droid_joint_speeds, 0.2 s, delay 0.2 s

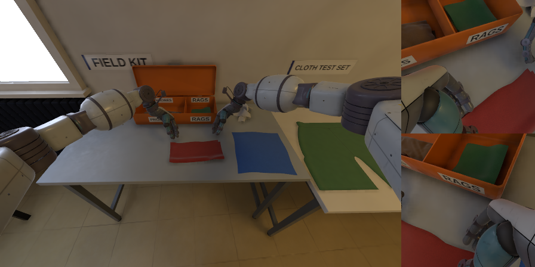R joints 109 30 -111 66 124 -62 28, 780 -91 882, -68 37 -63, 72 21 -66, 27, tips 21 34 153, 30 82 154, 5 82 155. L joints 89 39 -75 73 98 -78 34, 748 149 883, -69 -37 -63, -72 21 66, 27, tips 21 -34 153, 30 -82 154, 5 -82 154. Torso joints 483. Base. Head 0 45. Camera 196 0 1449, 71 0 -71, 0 -100 0

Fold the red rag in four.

[0.01, -0.04, 0.03, -0.11, 0.02, -0.07, -0.05, 0.75, 0.000, 0.000, 0.000, 0.000, 0.000, 0.000, 0.000, 0.000, 0.000, 0.10, -0.04, -0.09, -0.10, 0.08, 0.00, -0.05, 0.76, 0.000, 0.000, 0.000, 0.000, 0.000, 0.000, 0.000, 0.000, 0.000, -0.001, 0.000, 0.000, 0.00, 0.00, 0.00]
